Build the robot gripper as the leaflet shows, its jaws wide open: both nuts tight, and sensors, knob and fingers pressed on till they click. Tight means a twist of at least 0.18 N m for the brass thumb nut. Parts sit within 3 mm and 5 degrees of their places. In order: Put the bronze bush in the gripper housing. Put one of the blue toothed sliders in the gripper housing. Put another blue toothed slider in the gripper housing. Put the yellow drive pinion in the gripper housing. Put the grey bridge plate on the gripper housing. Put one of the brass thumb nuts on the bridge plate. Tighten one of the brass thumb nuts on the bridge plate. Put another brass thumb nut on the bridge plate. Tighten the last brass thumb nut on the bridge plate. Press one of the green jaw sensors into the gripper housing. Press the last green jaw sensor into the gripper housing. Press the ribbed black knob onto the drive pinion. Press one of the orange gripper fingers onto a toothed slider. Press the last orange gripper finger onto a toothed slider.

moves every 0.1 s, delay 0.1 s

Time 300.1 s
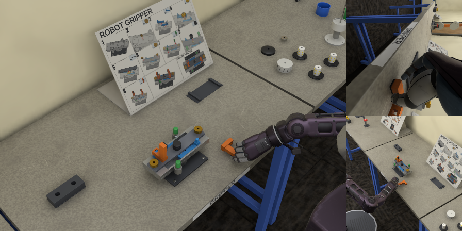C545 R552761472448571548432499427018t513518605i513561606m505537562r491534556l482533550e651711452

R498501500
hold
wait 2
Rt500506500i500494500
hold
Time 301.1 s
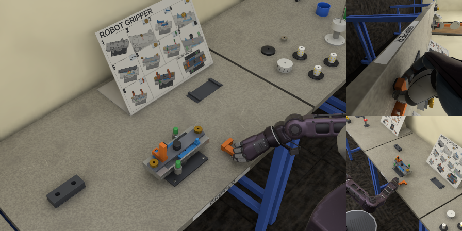C545 R551762473448571548432500427009t513524605i513555606m505537562r491534556l482533550e650712452

Rt500508497i501492497m500500499r500500499l501500499
Rt501512496i502488496m500500497r500500497l501500498
Rt501513496i502488496
Rt501513496i502488496m500500497l501500498
Rm500500497r500500498l501500498
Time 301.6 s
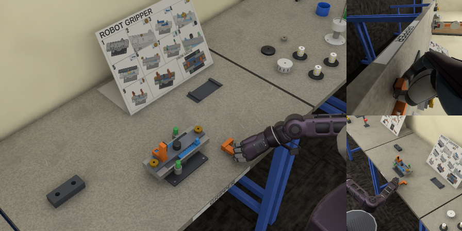C545 R551763473448571548431500427007t513525604i513553605m506537559r492534553l482533548e650712452

Rr500500498
Rm500500497r500500498l500500498
R500499499
R500493499m500500498r500500498l500500498
R500485499m500500498r500500498e503489502
R499472499
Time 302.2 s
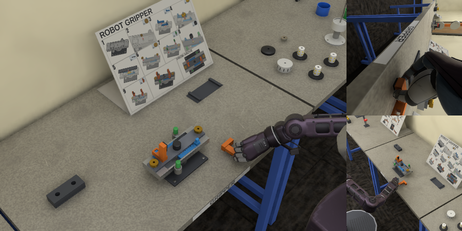C545 R552762473448571548431500427007t513525604i513553605m506537555r492534550l482533545e650712452

R499462499
R499454499m500501499r500501499l500501499
R499452499
R499461499
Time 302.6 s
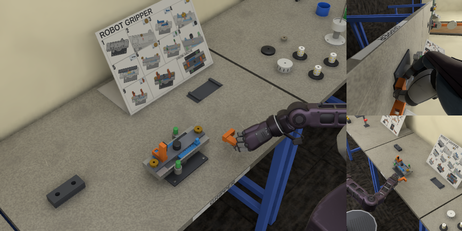C545 R552749473448571548431500427007t513525604i513553605m506537553r492534549l482533544e652706453

R499472499
R499486499r500501499l500501499
hold
hold
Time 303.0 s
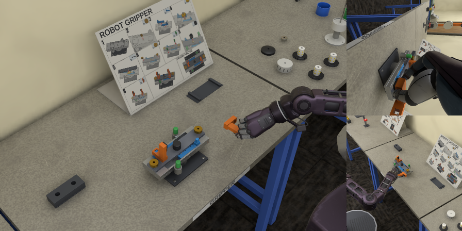C545 R551737473448571548431500427007t513525604i513553605m506538553r492535548l482534543e652702454

hold
R500500498r499501499
R500499498500500499500
R498497499499502498500
R495494500496505497500
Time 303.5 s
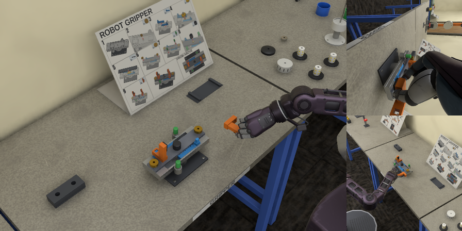C545 R552737472449571548431500427007t513525604i513553605m506538553r491536547l482535542e652702454

R491489501493509495500
R488485501491512493500
R487483501489514492500
R486483501488514492500
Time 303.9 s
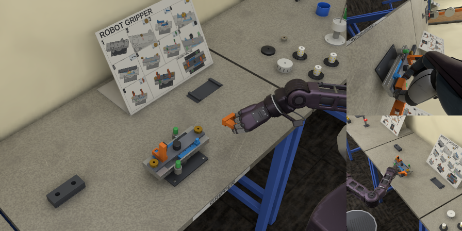C545 R549733473460579546423499437007t513525604i513553605m506538553r491536547l482535542e648700456

R486483502488514492500
R486483502488514492500e476485509
R487482502488515493500e476484508
R487482502487515494500
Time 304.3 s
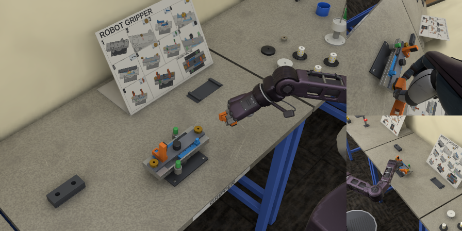C545 R543726474480591537411498455007t513525604i513553605m506538553r491536547l482535542e637694461

R487483502487515494500
R487482502486514495500
R487483502486514496500
R487483502486514497500
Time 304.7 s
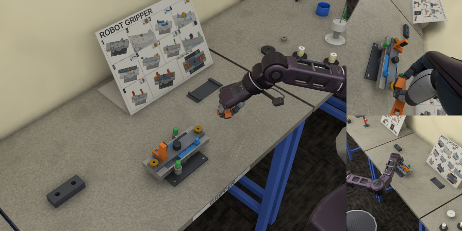C545 R539720475492597521404498474007t513525604i513553605m506538553r491536547l482535542e628690462

R487483503486515497500
R488485503486515497500
R488487503486515498500
R488490502486514499500
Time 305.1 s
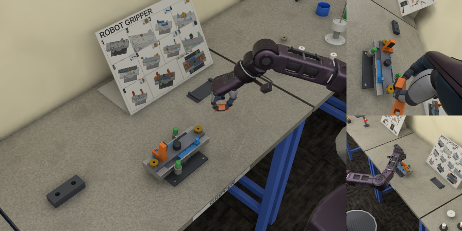C545 R534714476498600503400499494007t513525604i513553605m506538553r491536547l482535542e620687463

R488493502486514500500
R489495503486514501500
R489497503486515502500
R489499503486515503500
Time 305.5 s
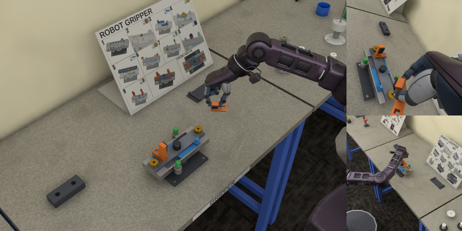C545 R530712477496599484401498514007t513525604i513553605m506538553r491536547l482535542e616686463

R489500502486515504500t502512497i502487496
R489500502486514504500
R489500502486514504500
R490500502487514505500
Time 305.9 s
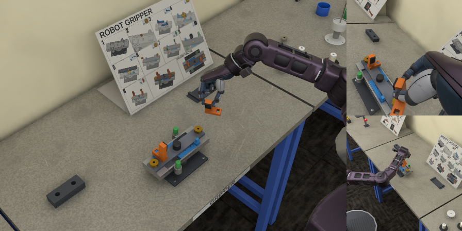C545 R526712478488594468405498531008t513525605i513553605m506538553r491536547l482535542e614688463

R490501502487515506500
R490501502487515507500e505505500
R490500502487515508500
R490501501488515508500
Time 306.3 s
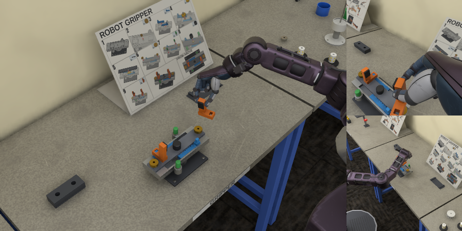C545 R521712479473586456413498549008t513525605i513553605m506538553r491536547l482535542e614691463

R490503501488515508500
R491505501488514508500
R492513500490512507500
R494523500492509505500
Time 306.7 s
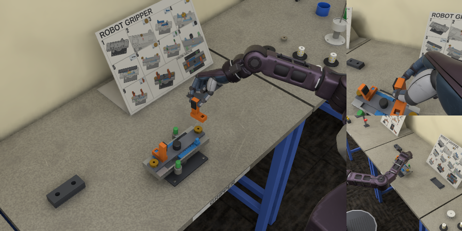C545 R517714479454573449426499567008t513525605i513553605m506538553r491536547l482535542e617695463

R496533499496505503500
R498537499
R500533498
R500525499
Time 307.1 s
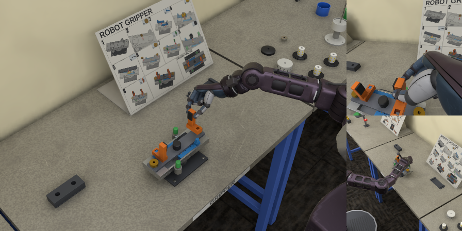C545 R516727480449569449429500570008t513525605i513553605m506538553r491536547l482535542e617703462

R500514499
hold
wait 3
R500500498
R499501498
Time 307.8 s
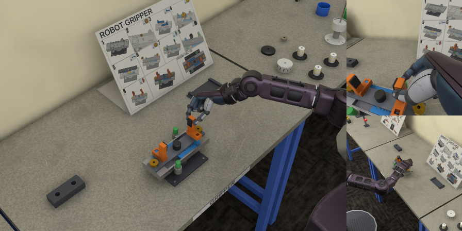C545 R516731480449569449429500570008t513525605i513553605m506538553r491536547l482535542e617705462

R499502499501501499500
hold
R500501499
R500501498
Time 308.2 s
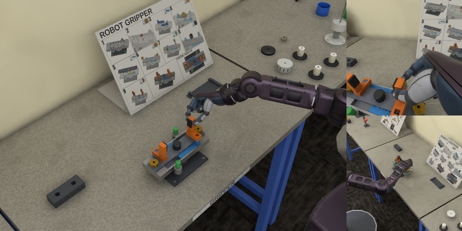C545 R515732480450570450429500571008t513525605i513553605m506538553r491536547l482535542e617705462

R500502498
R500503498
hold
hold
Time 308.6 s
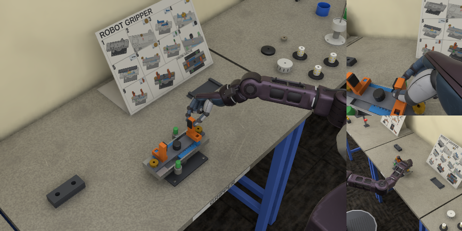C545 R516733480450570450429500571008t513525605i513553605m506538553r491536547l482535542e617705462

hold
R500501499
R500503499
R500504499
R499504498
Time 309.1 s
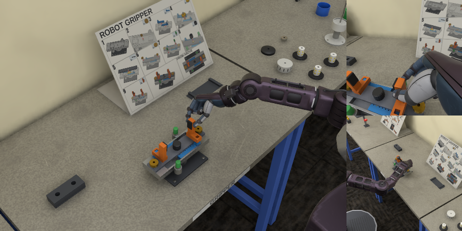C545 R516734480450570450429500571008t513525605i513553605m506538553r491536547l482535542e617706461

Re501499500
hold
R500499499
hold
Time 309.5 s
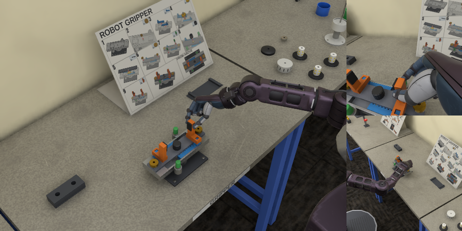C545 R515735480449570450429500571008t513525605i513553605m506538553r491536547l482535542e617706462

hold
hold
R500500499
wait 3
Rt501507498i501494498
R500499498t499500500i500499500
Rt500498500i500502500
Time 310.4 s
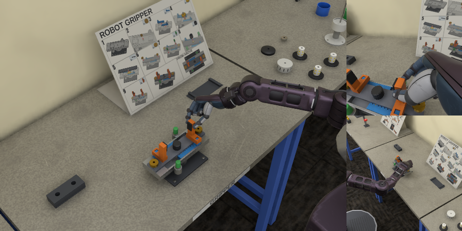C545 R516735480450570450429500571008t513525605i513553605m506538553r491536547l482535542e617706462

R500497498t500496500i500504500
R500493499t500494500i500506500m500500502r500500501l500500501
R500487499t500496500m500499505r501497503l500499502
R500481499m500500505r500498505l501498505
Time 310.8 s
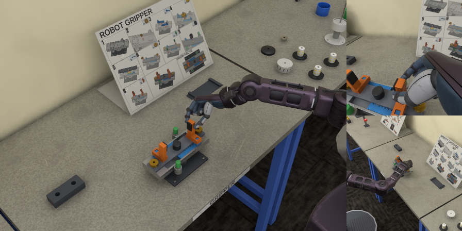C545 R516734480450570450429500571016t513520605i513559606m506538554r491536547l482535543e617705462

R499476498m500500505r500499503l500499503
R499478498m500499504r500500502l500500502
R500483498m500499504r500500502l500500501
R500490499
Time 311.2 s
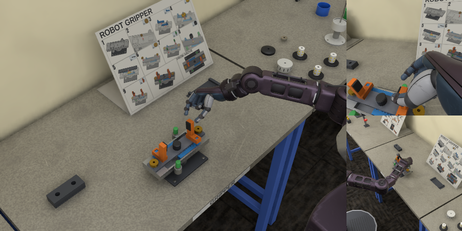C545 R515726480449570450429500571017t513519605i513560606m506537560r492534551l482533546e617702462

Rr500500502l500500501
Rr500500502l500500501
Rl501500501
Rr500500502l501500501
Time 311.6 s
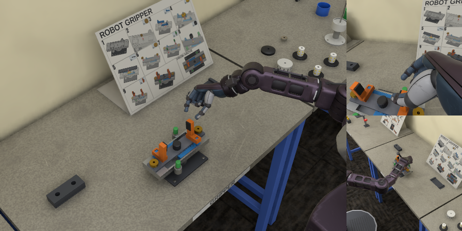C545 R515724480450570450429500571017t513519605i513560606m506537562r492534555l482533548e617701462

Rt503502500i499503500m499500501r500500501
Rt523512498i500518499m499499513r500498505l500500502
Rt540529488i502537492m497524538r499507528l500500513
Rt539545474i507549481m498568536r495542545l494516534
Rt517551464i507537481m499585511r494579526l484552532
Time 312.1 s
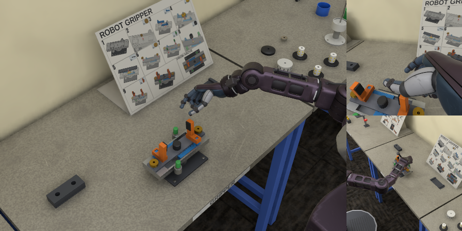C545 R515724480450570450429500571022t553545594i515597599m503561602r491542587l482534566e617701462

Rt495542468i507520486m501563488r495579496l483568508
Rt488524482i504508493m501527485r497548480l488550490
Rt493508494i501500500m500506495r500516488l497519488
Rt497495505i495482515m500484509r500497503l499502498
